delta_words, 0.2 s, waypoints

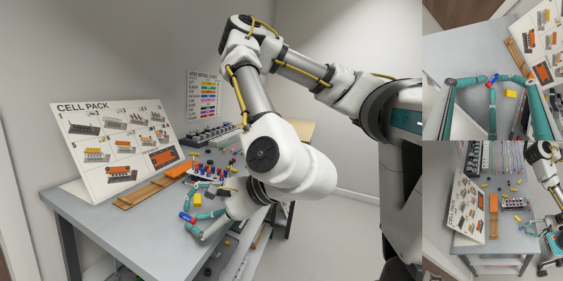R -33 306 396, -61 65 45, 25 -38 89, 29, tips 0 -21 200, 18 10 200, -19 10 199. Base. Camera 325, 1 27 96, 100 -5 0

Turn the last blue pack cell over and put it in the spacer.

R left 3 up 14 away 3 tipnear 6 ccw 8 tipright 9 open 2t500498501i500500500m501500500 B500500500
